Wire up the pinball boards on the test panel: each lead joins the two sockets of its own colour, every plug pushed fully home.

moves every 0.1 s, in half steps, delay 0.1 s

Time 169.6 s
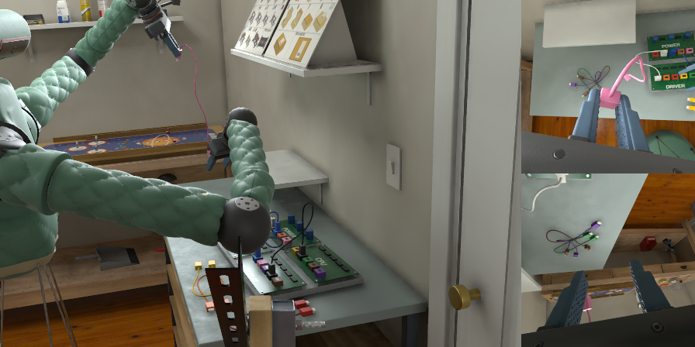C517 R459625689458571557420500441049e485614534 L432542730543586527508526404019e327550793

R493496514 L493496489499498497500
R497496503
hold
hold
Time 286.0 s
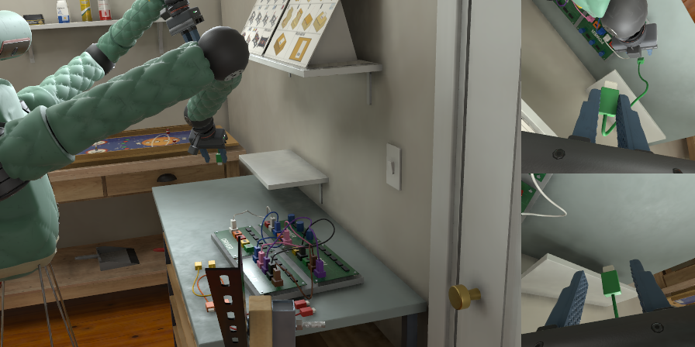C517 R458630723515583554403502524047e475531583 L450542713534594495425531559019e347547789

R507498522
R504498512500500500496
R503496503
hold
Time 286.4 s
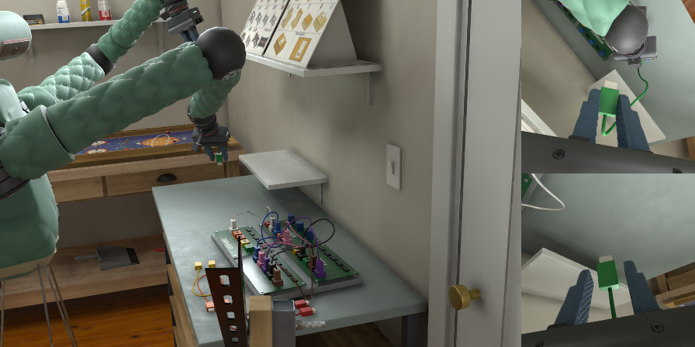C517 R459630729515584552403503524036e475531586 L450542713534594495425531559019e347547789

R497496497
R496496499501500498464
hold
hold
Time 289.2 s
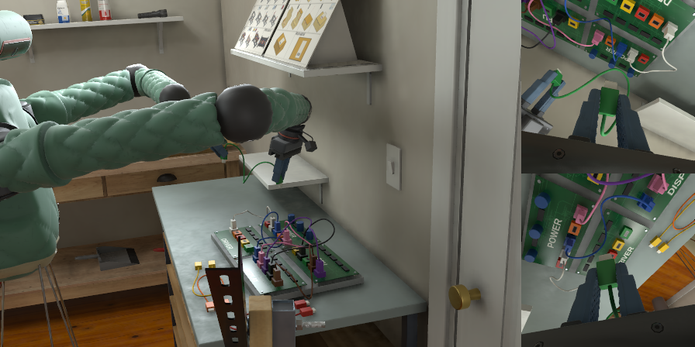C517 R507631662471595510452494412019e488557536 L468615673557581515454517587019e383567778

R545496435498464510500e504530499 L512568462511506493500
R545498435500464511500e505528504 L510570465513506494500
R542502436500464513500e505528510 L510572472513508494500
R534514446502464513500e507536517 L509574476512508496500
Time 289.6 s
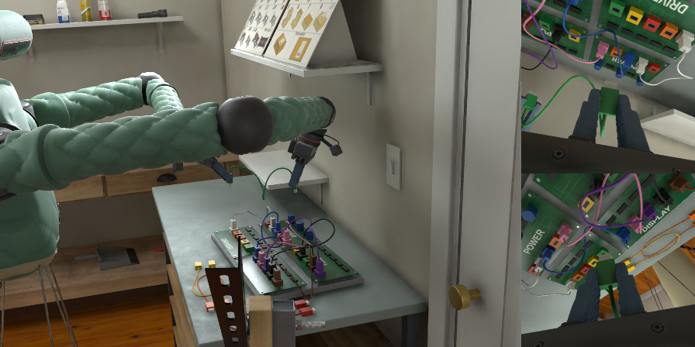C517 R518632648462593500478491403019e488562532 L471631666561577519459511591019e395574772

R526534458502464513500e509546529 L505576481512506496500
R517554470503466516500e509552539 L506576483512506496500
R509564480503466516500 L509576488510506495500
R506570483505468517500 L509576493508504496500
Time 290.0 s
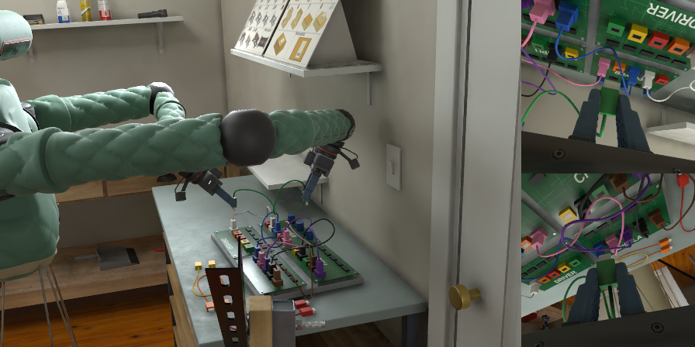C517 R524639639453588491506492400019e489569533 L473648661565573522464503593019e402583766

R506572483505470515500 L512572496505504498500
R502578484506474513500e505560546 L515568501503502499500e508528495
R498582489503480510500e503556546 L518558504e505532491
R492578493502490505500e501554539 L519542507
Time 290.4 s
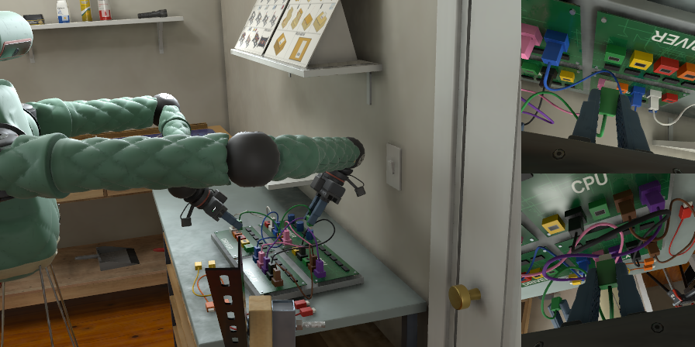C517 R526656635446582482529499404019e490581539 L477665660567570524467500594019e406591763

R489576494 L518532509
R489554496 L517516506
R489534496 L511510504
R494514498 L506502500
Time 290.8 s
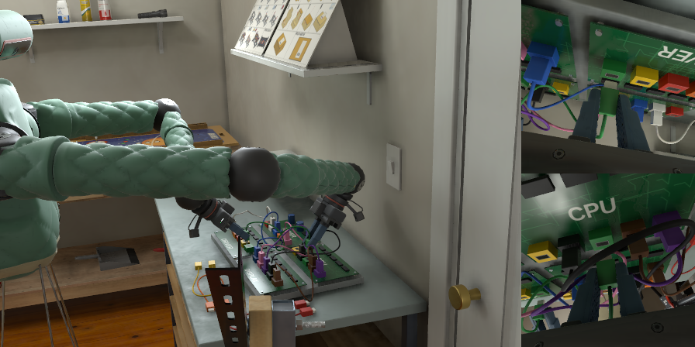C517 R524673634444581481533500406019e490590540 L482673662567570524466500594019e406596762

L500498500
hold
hold
R496498499
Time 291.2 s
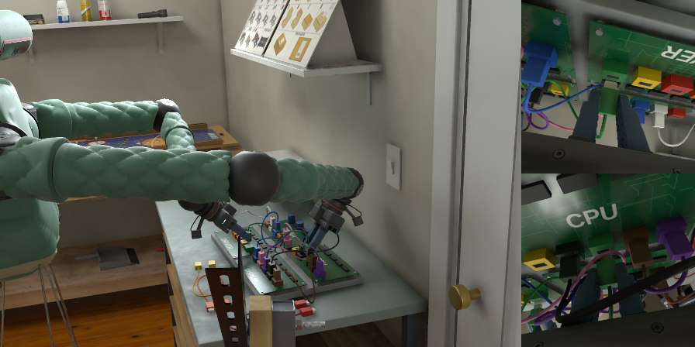C517 R524674633445581481533500406019e490591540 L482674662567570524467500594019e406596762

hold
hold
hold
L498498499
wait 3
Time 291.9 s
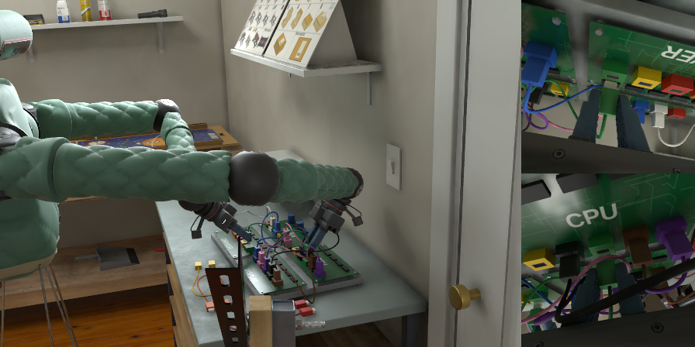C517 R524674633445581481533500406019e490591540 L482674662567570524466500594019e406596762

R494498500
R490498498500498500500
R486498497 L498496499
R486498497499498502500
R490500498
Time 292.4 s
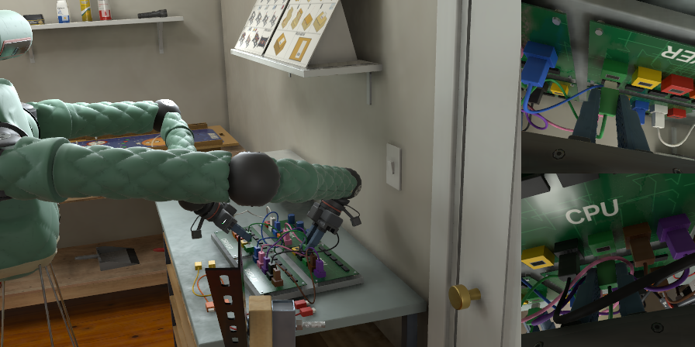C517 R522674633445581480534500406019e490591539 L482674662567570524466500594019e406596762

R496502501
R502500501
R508498503
R509498503e500506534 L498498499
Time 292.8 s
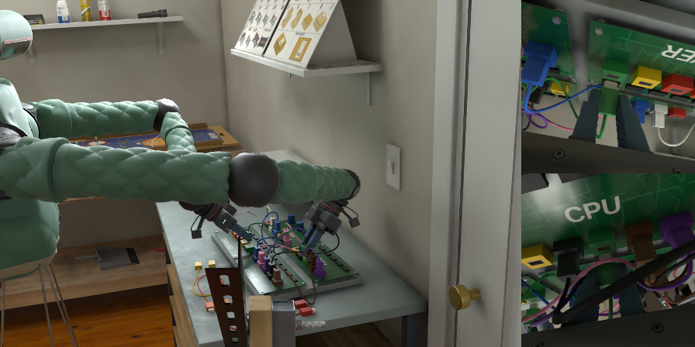C517 R522675633444580479535500406019e490591540 L482674662567570524466500594019e406596762

R506498502
hold
R500498500
hold
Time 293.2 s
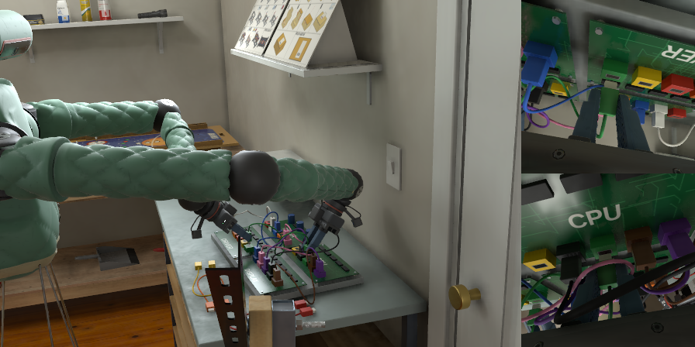C517 R523675634444580479535500406019e490591542 L483674663567570524466500594019e406596762

hold
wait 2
L496498499
R498498499499502497500 L496500501501500498500
R499502497 L496504501
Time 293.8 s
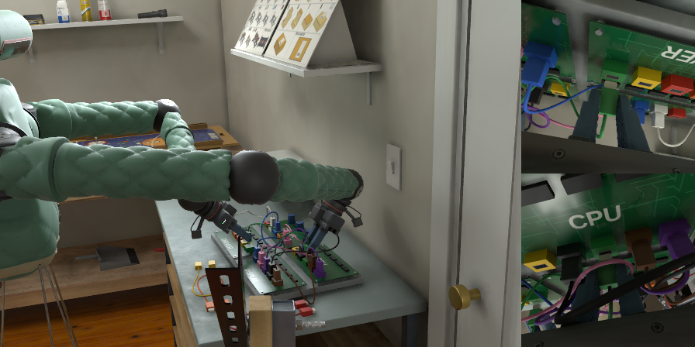C517 R524675634444581479534500406019e490590542 L482674663567570524466500594019e406596762

R498504499501500498500 L496508499
R498510499 L498512499
R498514499 L498512499
R498520499 L496516499500502500500
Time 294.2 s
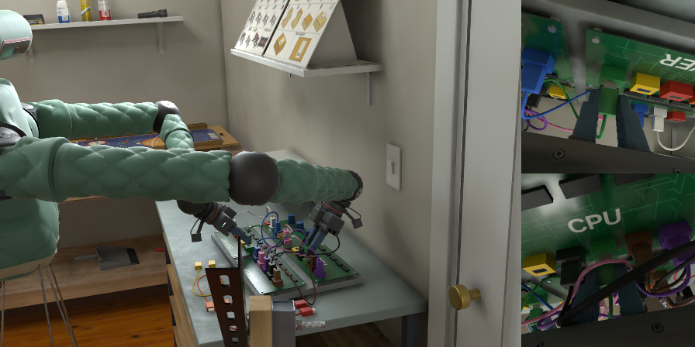C517 R524677634445581479534500406019e490592542 L482676663568569524466500594019e406598762

R498524499 L496522499
R498528499 L498524499
R498532499 L498526499
L498520499
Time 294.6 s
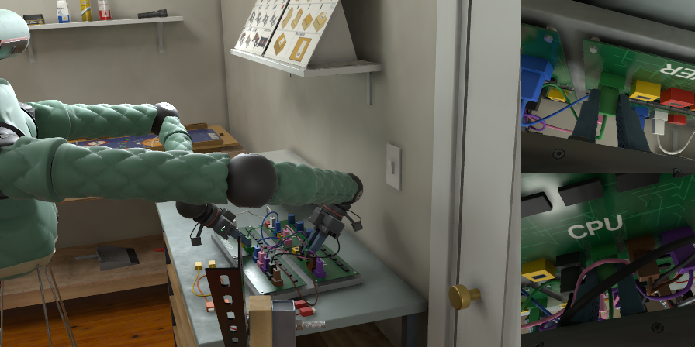C517 R524678634444580479534500406019e490594544 L482678662569568524467500594019e406599761

L498518499
R498512499 L498510499
R498502499 L496500499
R498500499 L496498499
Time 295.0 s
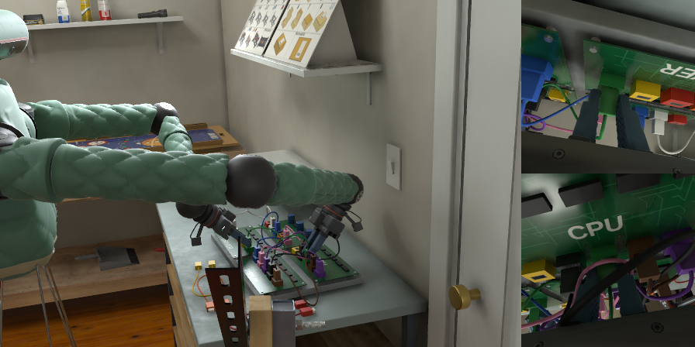C517 R524678634444580479534500406019e490594544 L482678663569568524467500594019e406599761

hold
hold
R494494498500500500500 L496496499
hold
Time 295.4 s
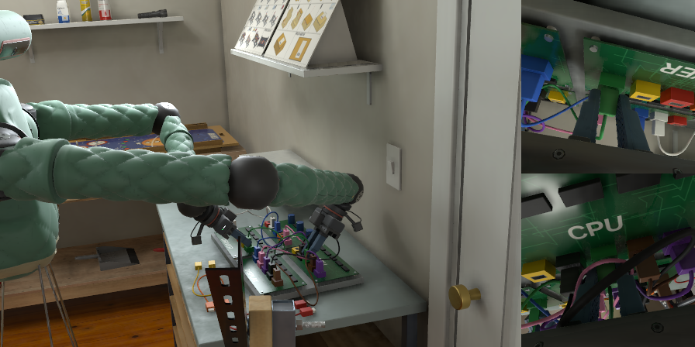C517 R524678634444580479534500406019e490594543 L482678663568569523467500594019e406599762

hold
L496496499501500498500
L496496499500500500500
hold
